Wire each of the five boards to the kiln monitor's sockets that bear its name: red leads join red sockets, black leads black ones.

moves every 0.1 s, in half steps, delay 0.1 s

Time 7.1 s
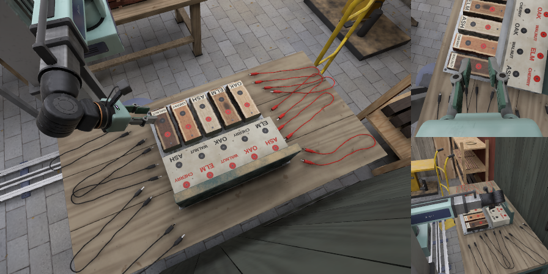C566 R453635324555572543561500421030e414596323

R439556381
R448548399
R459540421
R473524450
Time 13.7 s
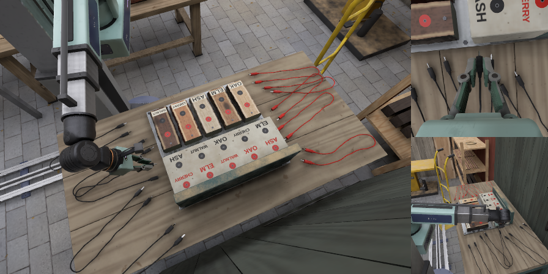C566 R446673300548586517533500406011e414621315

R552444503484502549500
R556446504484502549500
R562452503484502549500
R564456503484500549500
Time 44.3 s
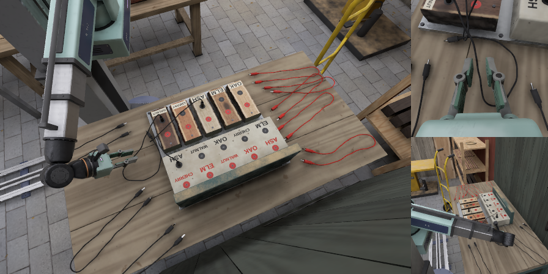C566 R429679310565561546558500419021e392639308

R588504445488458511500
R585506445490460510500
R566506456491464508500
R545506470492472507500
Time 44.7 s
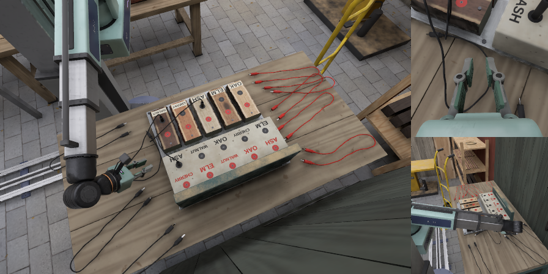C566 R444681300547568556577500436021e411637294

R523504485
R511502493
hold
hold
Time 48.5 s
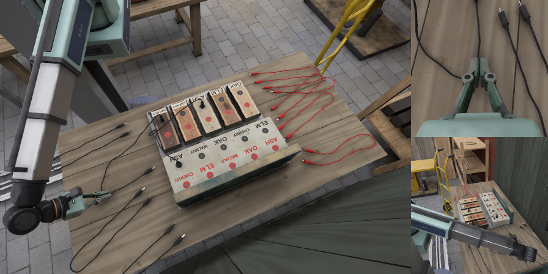C566 R407690276561570537552500415001e375644279

hold
hold
hold
R500500500
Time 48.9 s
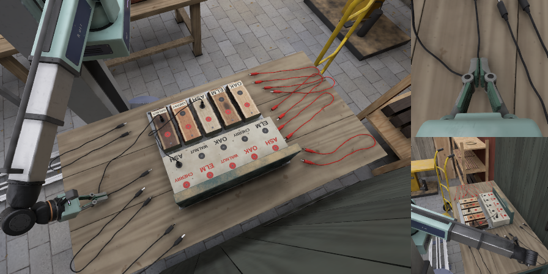C566 R404691275561571536550500414001e372645279

R500500500500502500528
hold
hold
hold
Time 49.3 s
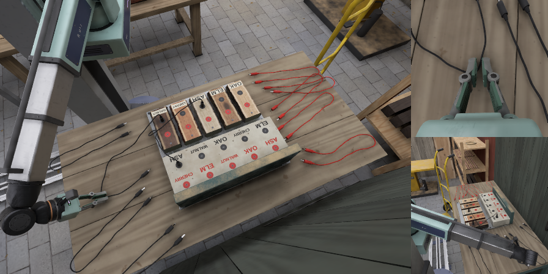C566 R404691275561571535550500413017e372645279

hold
hold
R500482500
R500450500
R500418500
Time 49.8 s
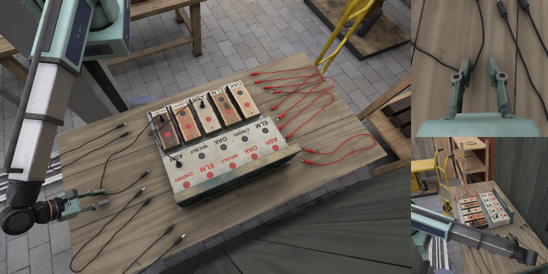C566 R404691275562571535550500413029e372644279

R500398500
R500412500
R500442500
hold
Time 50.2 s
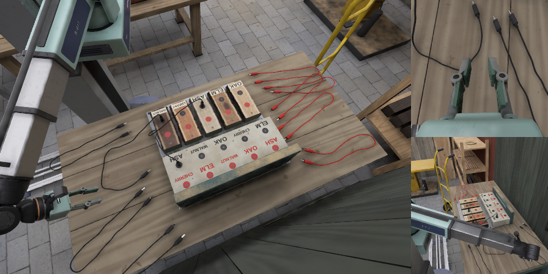C566 R404677275561571535550500413029e372632280

hold
hold
hold
R519502508504494495500
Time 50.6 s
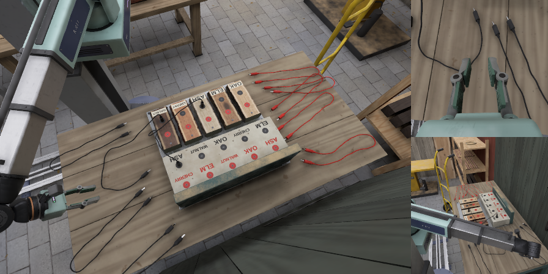C566 R404673275561571535550500413029e372629280

R542506518505490491500
R576516533510482485500
R596528544513478480500
R594536542513478480500
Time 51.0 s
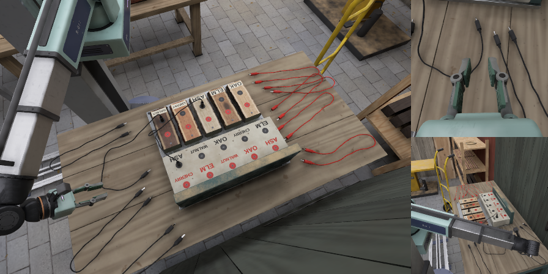C566 R412675278563566541555500416029e376632279

R576538533511482483500
R548526520
R522514510505494494500
R509506505
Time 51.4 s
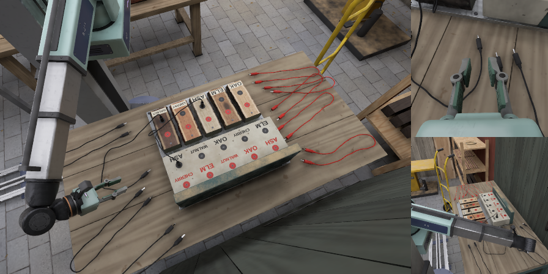C566 R423680284564558551563500422029e387641279

hold
R500500500500500500500
hold
R509502508
R529508521
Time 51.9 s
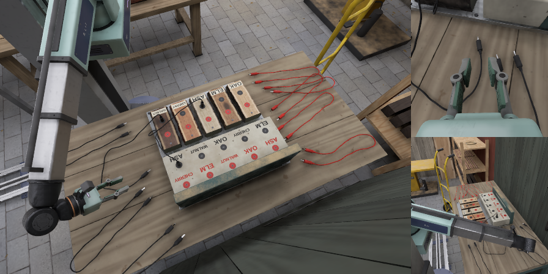C566 R424680284564557552563500422029e388642279

R548516536500498500500
R556524542
R556534542
R551546539500498500500
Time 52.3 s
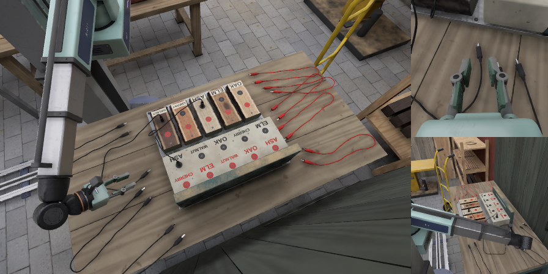C566 R429682288563557552564500423029e393644283

R539548531
R526540521
R514528511
hold
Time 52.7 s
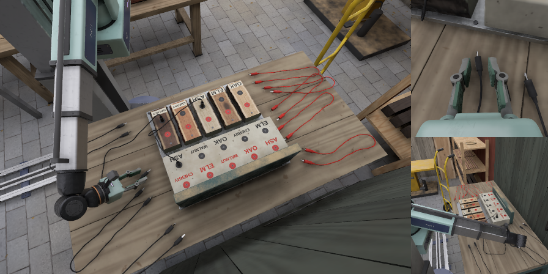C566 R436689294563557553564500423029e399650288

R502506501
hold
hold
R500500500500500500470
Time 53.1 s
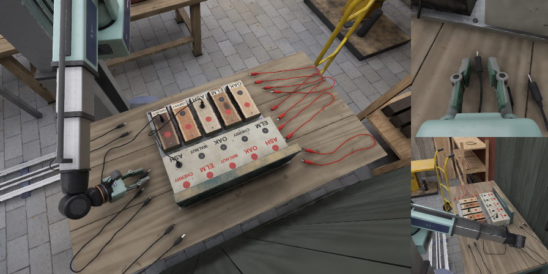C566 R437691295563557553564500423029e400651288

hold
hold
hold
R500496500499500502500
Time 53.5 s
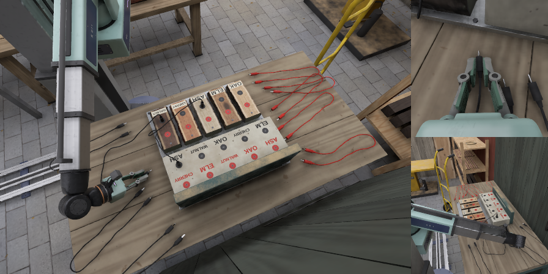C566 R437691295563557553564500423011e400651288

R501478498494500508500
R505452497489498514500
R516420493480498525500
R526396490474498533500
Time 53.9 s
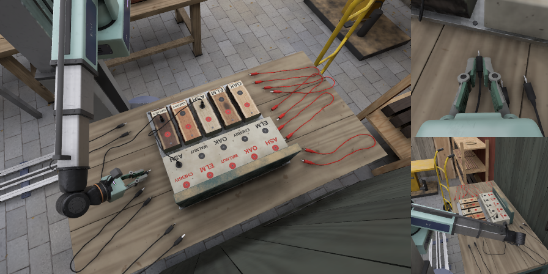C566 R437688294561561551564500424011e401647289

R538382487468498536500
R549378490467498538500
R559380496467498538500
R569384504467500538500
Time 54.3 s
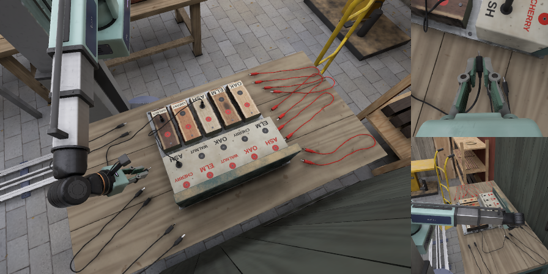C566 R444669292545580539566500425011e412623294

R577388513467500538500
R583394521467500538500
R591404527466498539500
R598414535466498539500
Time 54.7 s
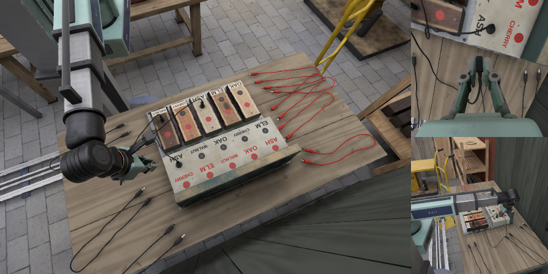C566 R454653294528593525566500425011e431601304

R602428539467498538500
R604444540467498538500
R604464540467498538500
R601484540467498538500
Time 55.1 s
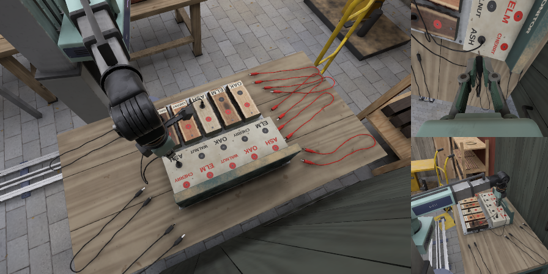C566 R472639301504600505567500426011e454587318

R594506537464498538500
R585528535464498538500
R571556529464498538500
R561578526466498536500
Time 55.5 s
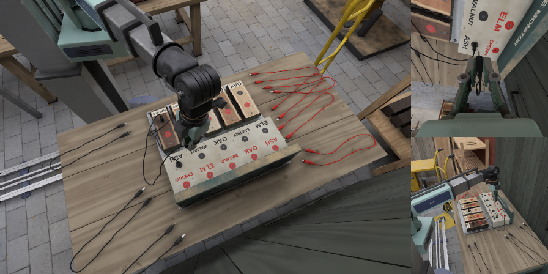C566 R485640306486598487567500426011e478587332

R548602520466498536500
R535614518468498536500
R521604512473498530500
R512582507480500522500
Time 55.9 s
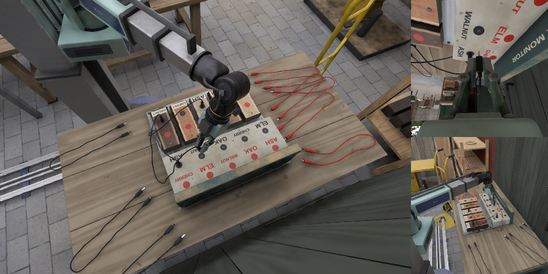C566 R494657310464587467568500427011e494604344

R506550505
R503524503495500506500
hold
hold
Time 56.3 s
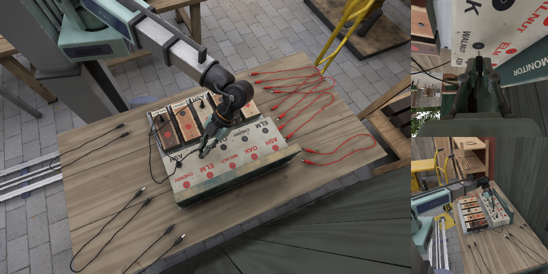C566 R495665311458582461568500427011e500616349

hold
R500506500
R500514500
R500522500
R500530500
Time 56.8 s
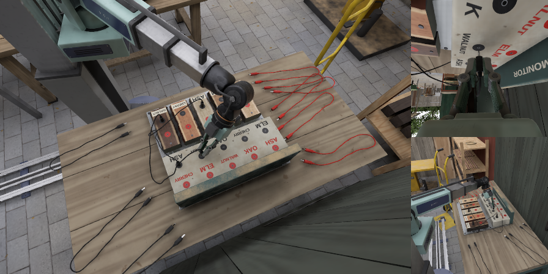C566 R495666311458582461568500427011e500617349

R500536500
R500538500
R501530498
R501520498
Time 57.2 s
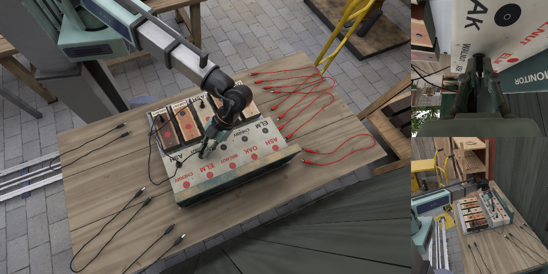C566 R495671311457581461568500427011e500621349

R501508498
R501500498
R501498498
hold
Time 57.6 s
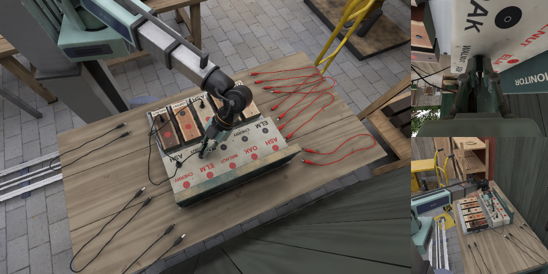C566 R495671311457581460568500427011e501622349

hold
R501498498498500499518
hold
hold
hold
